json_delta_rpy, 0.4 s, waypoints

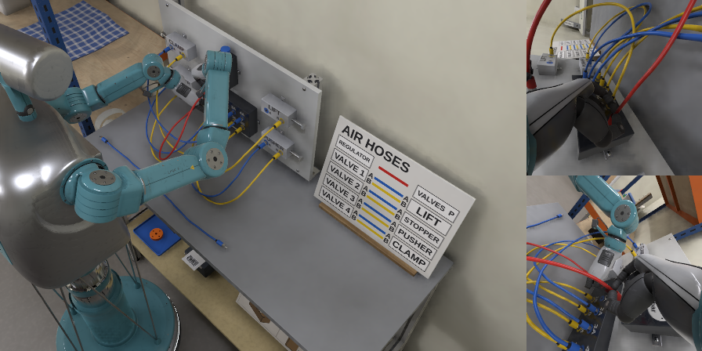R 578 4 257, 24 0 -97, 9 100 2, 0, tips 17 36 107, 19 53 109, 7 46 62. L 608 92 127, 57 10 -82, -6 99 8, 0, tips 19 -37 106, 21 -53 108, 7 -45 63. Base. Camera -199 -973 1337, 46 44 -77, 69 -72 0

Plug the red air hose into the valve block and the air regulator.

{"right": {"position": {"x": 1.4, "y": 0.0, "z": 0.0}, "rotation": {"roll": 0.0, "pitch": 0.1, "yaw": 0.0}, "thumb": {"thumb_x": 1.0, "thumb_y": 6.1, "thumb_z": -3.1}, "index": {"index_x": 1.1, "index_y": -5.9, "index_z": -3.1}, "middle": {"middle_x": 0.0, "middle_y": 0.0, "middle_z": -0.1}}, "left": {"position": {"x": 11.7, "y": 1.5, "z": 2.6}, "rotation": {"roll": 0.0, "pitch": -0.4, "yaw": 0.2}, "thumb": {"thumb_x": 0.0, "thumb_y": -11.0, "thumb_z": -5.0}, "index": {"index_x": 0.0, "index_y": 10.0, "index_z": -6.0}, "middle": {"middle_x": 0.0, "middle_y": -0.1, "middle_z": 0.0}}, "base": {"forward": 0.2, "left": -0.1, "turn_left": 0.0}}
